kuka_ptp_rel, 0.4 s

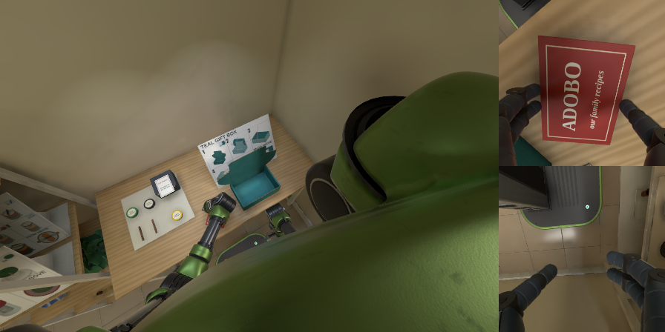R joints 5 -30 83 -3 -93 -4, 110 -231 772, 0 0 -100, 100 0 0, 60, tips 0 -39 145, 12 38 146, -12 38 146. L joints -49 0 75 -40 -85 -73, 363 3 852, 0 0 -100, 63 78 0, 96, tips 0 56 146, 12 -57 146, -12 -57 146. Torso joints 833. Base. Camera 86 -34 1819, 40 -24 -89, -52 -86 0

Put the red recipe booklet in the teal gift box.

L: PTP_REL {A1 0.03, A2 -1.23, A3 5.60, A4 0.13, A5 -3.35, A6 -2.80}
L: GRIP(80.7)
